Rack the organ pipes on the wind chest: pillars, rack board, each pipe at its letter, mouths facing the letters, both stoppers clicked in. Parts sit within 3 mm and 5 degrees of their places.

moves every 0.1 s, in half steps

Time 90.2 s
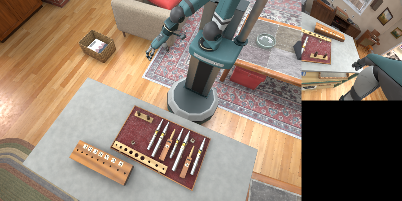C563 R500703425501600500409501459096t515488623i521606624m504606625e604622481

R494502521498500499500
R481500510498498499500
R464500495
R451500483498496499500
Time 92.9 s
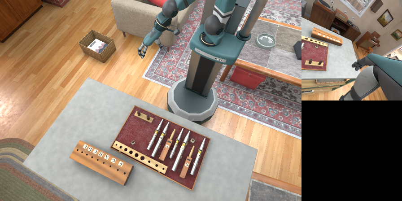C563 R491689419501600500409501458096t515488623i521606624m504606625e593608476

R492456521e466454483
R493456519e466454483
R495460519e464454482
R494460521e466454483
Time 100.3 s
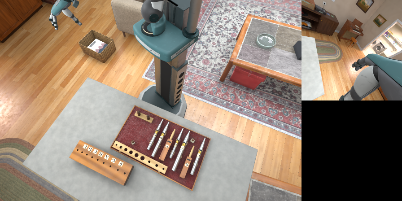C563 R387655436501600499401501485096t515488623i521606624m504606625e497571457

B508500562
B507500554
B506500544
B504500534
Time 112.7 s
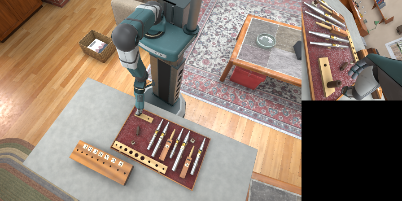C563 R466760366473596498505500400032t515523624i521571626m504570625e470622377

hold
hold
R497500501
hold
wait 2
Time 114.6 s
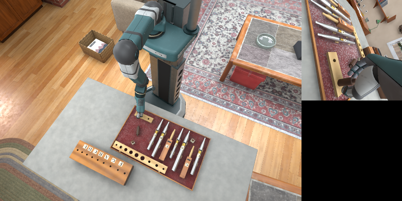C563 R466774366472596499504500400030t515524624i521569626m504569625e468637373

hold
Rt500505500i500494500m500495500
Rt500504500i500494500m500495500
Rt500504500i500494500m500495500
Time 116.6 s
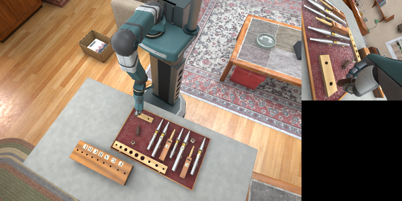C563 R465765366473596499503500400013t515531625i522559626m504559625e468627376

R437454459500514500500
R418468445500516500500
R409480440500516500500
R408484439500516500500t502510497i499492497
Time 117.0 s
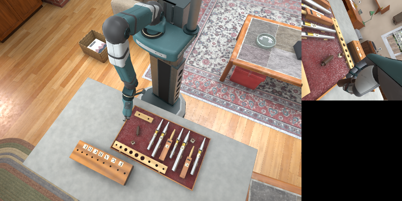C563 R447758353473596502491500400013t515531625i522559626m504559625e462618382

R407484441500514500500t502511496
R407486441500512500500t502512496i499491497m500498499
R407486441500512500500t502512497
R407486441499510502500
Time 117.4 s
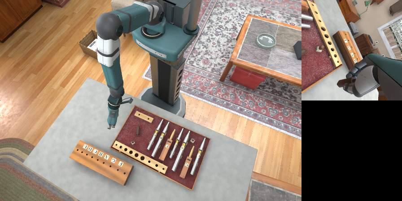C563 R427755340474596505481500402013t515532624i522558626m504560625e455617386

R409486440499510502500t502511497
R409486440500510500500
R409486440500508500500
R409488442499508502500
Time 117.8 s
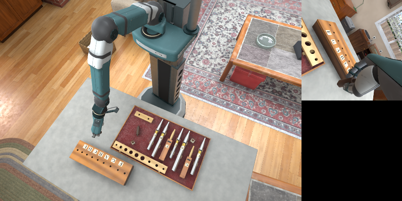C563 R408752327474596508475501403013t515532624i522558626m504560625e450622387

R408492439497508501500
R409502440497506501500
R411512441499506502500
R419518448499506502500
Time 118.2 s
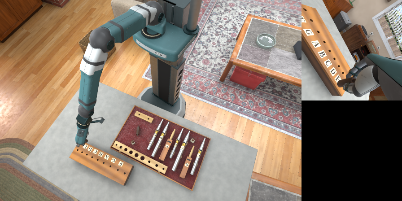C563 R391753316474596508471501404013t515532624i522558626m504560625e444634386

R430520454
R445518464499504502500
R459514472
R470510478
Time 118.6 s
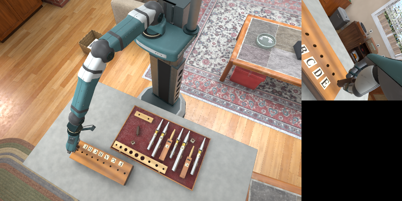C563 R378757308474596509468501405013t515532624i522558626m504560625e440649385

R477508483
R486506491
hold
hold
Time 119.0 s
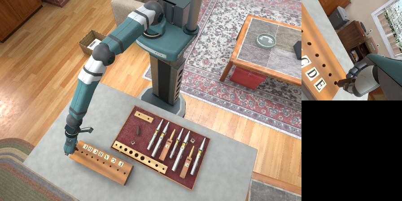C563 R375758306474596509468500405013t515532624i522558626m504560625e440655386

R500498500
R498500499498502499500
R499502497498508493500
R501504498498514489500
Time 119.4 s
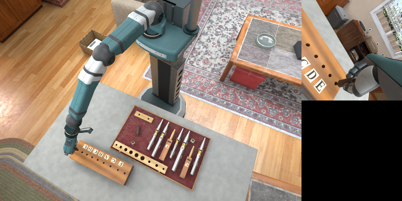C563 R375758306477597509464501407013t515532624i522558626m504560625e439655386

R501504498497512490500
hold
hold
hold
R500504500i499490496
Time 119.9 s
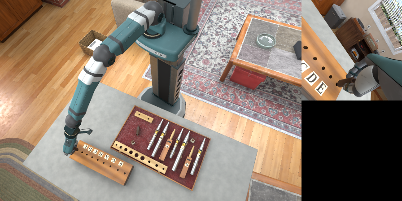C563 R375758305481598509461501408013t515532624i522558626m504560625e439657386

R502510501502498501500
R502512501
R501512498t501508498i499493498m500499500
R500512500
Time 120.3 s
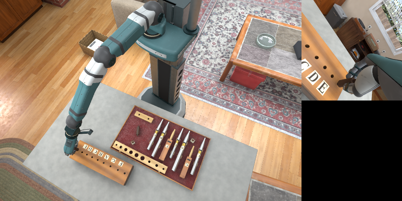C563 R375760305480598510462501408013t515531624i522558625m504560625e440659386

R502514501t502508498
Rt502509498i499493498m501497499
Rt501509498m501495498
Rt499507498
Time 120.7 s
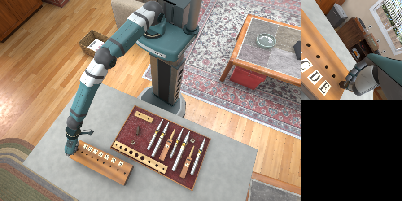C563 R376762305480598510462502408002t517538623i521551623m505558625e440661386

Rt499505498i500498499
Rt499503499i500499500
Rt500497501i500504501m499503501
Rt499489502i501513502m499510501
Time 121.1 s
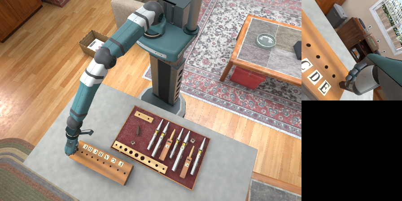C563 R376762305480598510462501408000t516540622i521552624m505557624e440661386

Rt499483502i501518501m500514501
Ri500516501
Ri500509500m500506500
hold
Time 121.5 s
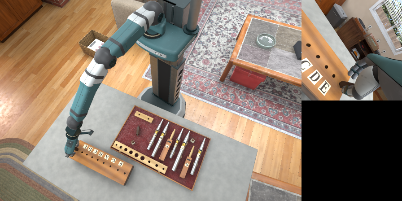C563 R376762305480598510462501408032t515524624i521571625m504571625e440661386

hold
hold
hold
R493502506500502500500
R488502510498504499500
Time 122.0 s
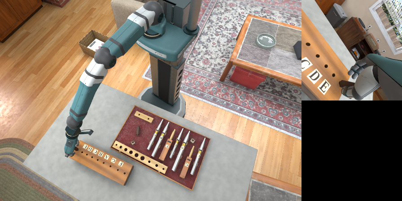C563 R375762306480598510461501408034t515523624i521571625m504571625e439661386

R484502513498504499500
R486502514497504501500
hold
R497500503
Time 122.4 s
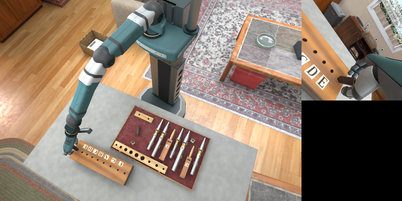C563 R373763308480598509459500409034t515523624i521571625m504571625e438660387

hold
hold
Rt500506500i500496500m500495500
hold
Rt500506500i500496500
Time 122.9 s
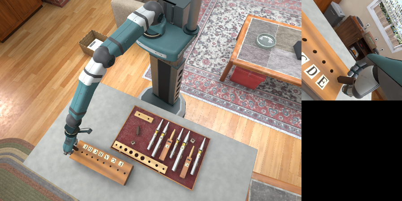C563 R373763308480598509459500409025t515527624i521568625m504567625e438660387

Rt500505500i500496500m500495500
Rt500504500i500496500m500495500
Rt500504500i500496500m500495500
Rt500504500i500495500m500495500
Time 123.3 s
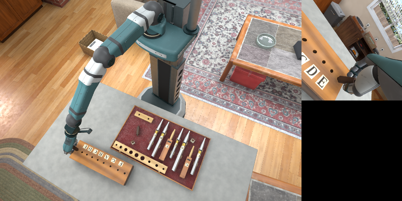C563 R373763308480598509459500409017t515532625i521564625m504562625e438660387

Rt500500499i499500500m500495500
Ri500501500m500495500
Rt500504499i500497499m500500499
Rt500508499i500495499
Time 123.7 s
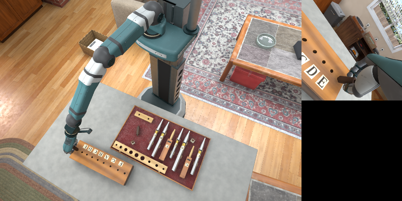C563 R373763308480598509459500409015t515531624i521564625m504559625e438660387

Rt500507499i500496499
Rt501505499
Rt501504499m500499500
hold
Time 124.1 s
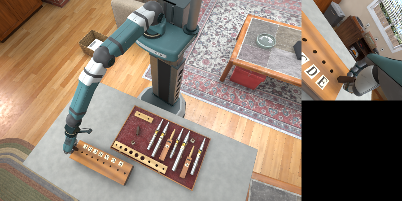C563 R373763308480598509459500409014t515533624i521564626m504560625e438660387

hold
R504498495503494503500
R509498493503488508500
R512498492503486510500
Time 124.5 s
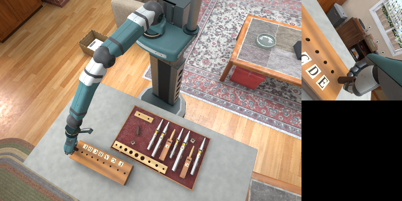C563 R374762307476597509464500407014t515533624i521564625m504560625e439660386

R510500491503486510500i500496499
R507506492503488508500
R506508496502492505500
R503506497t501505499i499496499
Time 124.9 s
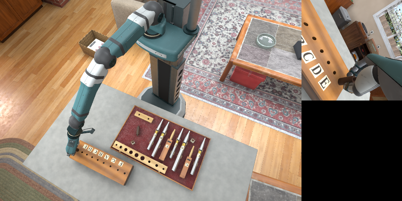C563 R375763306471595509471500404014t515533624i522563625m504560625e440660386

hold
Rm500499500
Ri500496499
Rt501504499i500497499
Rt500501500i500499500
Rt500499500i500501500m500501500
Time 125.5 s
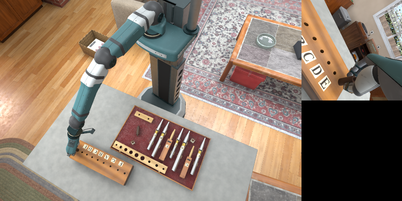C563 R375764306471595509471500404015t515532625i521564626m504560625e440661386

Rt500497500i500504500m500504500
Rt500495500i500505500m500506500
Rt500492500i500507500m500508500
Rt500494500i500503500
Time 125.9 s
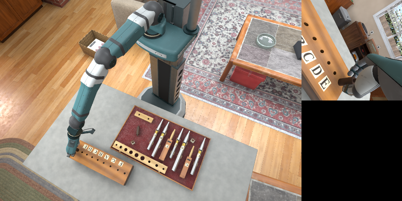C563 R375764306471595509471500404025t515528625i521569626m504566625e440661386

hold
Ri500499500
hold
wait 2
R500486500
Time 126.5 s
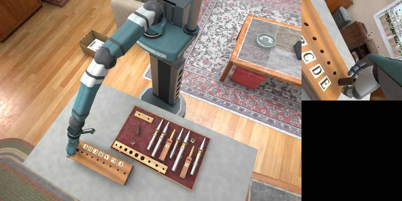C563 R375764306471595509471500404030t514524625i521569625m504569625e440661386

R500472500
R500456500
R499450502
R500446500
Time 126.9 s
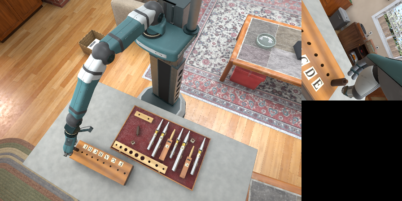C563 R375754306471595509471500404030t515524625i521569625m504569625e440652385

R500450500
R500460500
R500470500
R500484500
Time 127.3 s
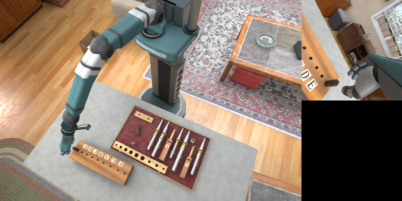C563 R375747306471595509471500404030t515524625i521569625m504569625e440645386

hold
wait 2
Rt500496501i499505501m500497498
Rt500485502i498517502m501483486
Rt501473501i496527501m502476469
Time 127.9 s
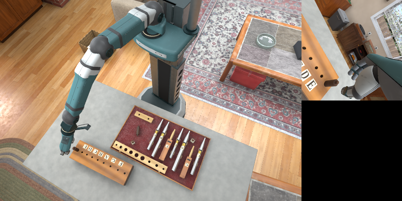C563 R375746306471595509471500404035t514519626i520575627m504563621e440644386

Rt501469498i495529497m502479460
Rt501477496i496520496m501492468
Rt500488497m501499480
Rm500500491
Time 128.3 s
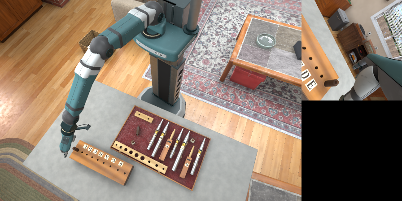C563 R375746306471595509471500404070t515489623i515604624m506544579e440644386

Rm500500495
Rt500510501i500494501
R511502506496504499500t500512502i500489502m500500499
R525506512491510495500t500515501i500487501
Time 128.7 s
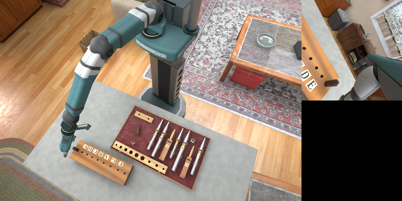C563 R376746306472596508470499405061t515496624i515599625m506544574e440643386

R542512518486514491500t500512500i500487500
R553516524483518489500t500510500i500489500
R562518528480522486500t500511500i500488500
R567518532479522483500t500512500i500488500
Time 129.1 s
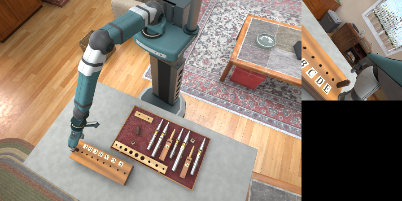C563 R387749310480598499457491410040t515509625i515584626m506544574e443635386

R569520533479522483500t500510500i500489500
R570522531477522483500t500507500i500495500
R570522531477522483500t500501500i500497500
R571522531477520481500t500502500
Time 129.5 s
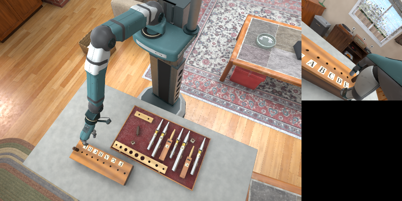C563 R402754317491598485442482421025t515519625i515574626m506544574e446631386

R571522531477520481500t500502499i500495499m500500499
R571522531477518481500t500500499i500499500m500500501
R571522531477518481500t500501500
R571524531476518478500m500500501
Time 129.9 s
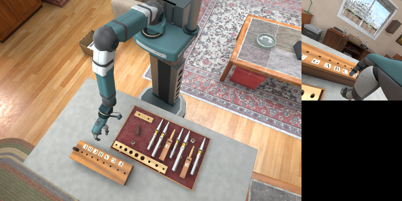C563 R417758323501595469429479433023t515520624i516573625m506543574e449631383

R573524532476516478500
R573524532476516478500
R573524532477514476500
R573524532477514476500
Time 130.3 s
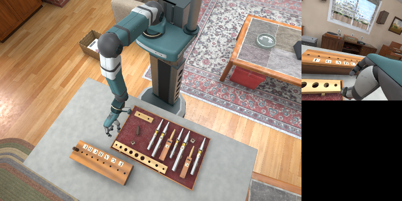C563 R433763329512587452418481446023t515521625i516573625m506543575e452636380

R574524530478512474500
R574526530478512474500
R574526530476510474500
R573524532478508474500
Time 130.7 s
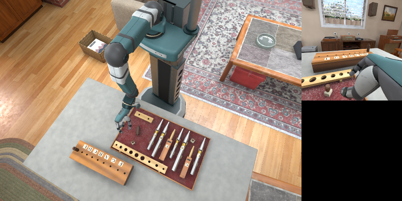C563 R449767336522574436411489456023t515521625i516573625m506543575e457646375

R567522527480506475500
R557520524483504477500
R545516517487502482500
R530510511492502488500
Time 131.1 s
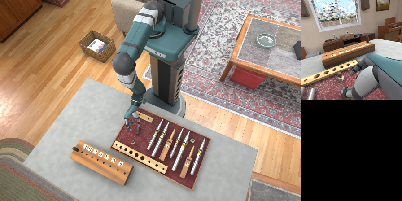C563 R461771341530561427408498460023t515521625i516573625m506543575e463656372

R515504506
R506502502499500497500
hold
hold
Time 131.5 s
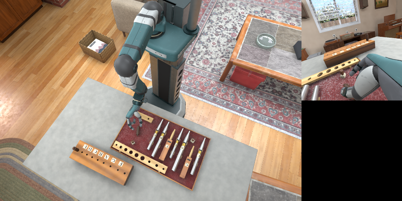C563 R463771341532559426408500461023t515521625i516573625m506543575e464657372

R502516501
R502532501
R502536501
R500530500
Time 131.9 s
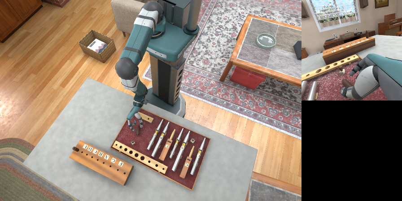C563 R464777341532559426408500460023t515521625i516573625m506543575e465663372

R499526502
R499524502
R497524501
R499522502
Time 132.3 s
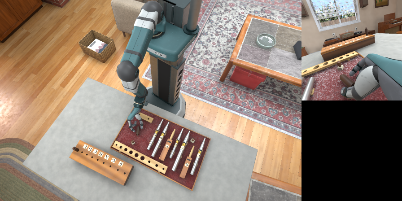C563 R463783341532559426408500460023t515521625i516573625m506543575e465668372

R500514500
hold
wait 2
Rt500505500i500495500
hold
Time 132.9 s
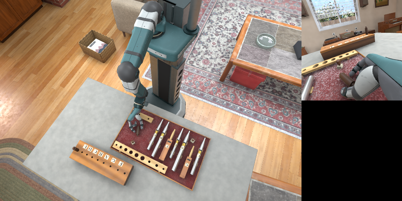C563 R464784341532559426408500460023t515521625i516573626m506543575e465670373

Rt500505500i500495500
Rt500505500i500495500
Rt500505500i500495500
Rt500505500i500495500
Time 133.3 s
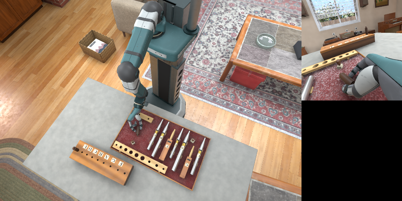C563 R464784341532559426408500460012t516528625i516566626m506543575e465670373

Rt500505500i500494500
Rt499505500i500494500
Rt500502499i500497499m500500499
Rt500503498i500497498m500500497
